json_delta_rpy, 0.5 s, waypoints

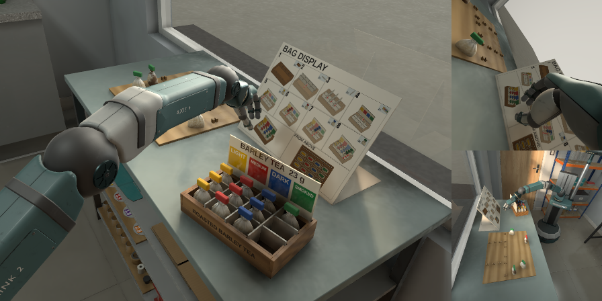R 762 -447 139, 16 -33 -93, 92 -28 26, 26, tips 15 27 124, 21 67 125, 5 68 125. Base. Camera -104 -351 642, 82 -3 -57, 0 -100 5

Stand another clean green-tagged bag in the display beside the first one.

{"arm": {"position": {"x": 3.3, "y": 2.4, "z": -2.2}, "rotation": {"roll": -0.2, "pitch": 0.5, "yaw": 0.5}, "thumb": {"thumb_x": 0.2, "thumb_y": -0.1, "thumb_z": 0.0}, "index": {"index_x": 0.0, "index_y": 0.1, "index_z": 0.0}, "middle": {"middle_x": 0.0, "middle_y": -0.1, "middle_z": 0.0}}, "base": {"forward": 95.8, "left": 8.6, "turn_left": 10.7}}
